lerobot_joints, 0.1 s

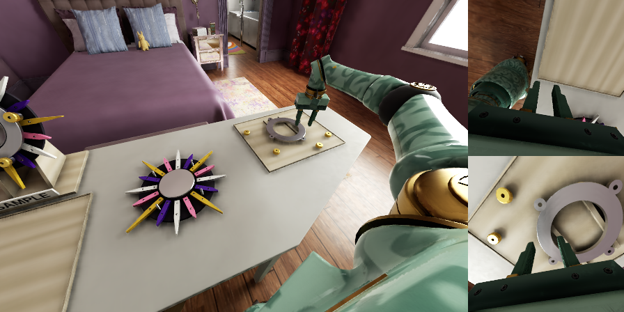R joints 91 72 -77 55 -125 104 -8, 508 -645 54, 0 1 -100, 67 74 0, 43. L joints 98 67 -67 132 145 -130 7, 414 276 163, -1 0 -100, 96 -27 -1, 24. Torso joints 172. Base. Head -37 46. Camera 210 -48 469, 55 -42 -72, -60 -80 0
{"right_j1.pos": 91.0, "right_j2.pos": 72.1, "right_j3.pos": -76.7, "right_j4.pos": 54.7, "right_j5.pos": -125.0, "right_j6.pos": 103.6, "right_j7.pos": -8.4, "right_grip.pos": 39, "left_j1.pos": 98.3, "left_j2.pos": 66.7, "left_j3.pos": -67.4, "left_j4.pos": 131.6, "left_j5.pos": 145.0, "left_j6.pos": -130.2, "left_j7.pos": 6.8, "left_grip.pos": 22, "t1.pos": 172.3, "forward.pos": 0.0, "left.pos": 0.0, "turn_left.pos": 0.0, "pan.pos": -37.0, "tilt.pos": 46.1}

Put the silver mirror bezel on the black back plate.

{"right_j1.pos": 89.0, "right_j2.pos": 72.4, "right_j3.pos": -76.3, "right_j4.pos": 55.3, "right_j5.pos": -123.7, "right_j6.pos": 101.7, "right_j7.pos": -6.7, "right_grip.pos": 39, "left_j1.pos": 98.3, "left_j2.pos": 66.7, "left_j3.pos": -67.4, "left_j4.pos": 131.6, "left_j5.pos": 145.0, "left_j6.pos": -130.2, "left_j7.pos": 6.9, "left_grip.pos": 22, "t1.pos": 172.3, "forward.pos": 0.0, "left.pos": 0.0, "turn_left.pos": 0.0, "pan.pos": -36.9, "tilt.pos": 46.1}
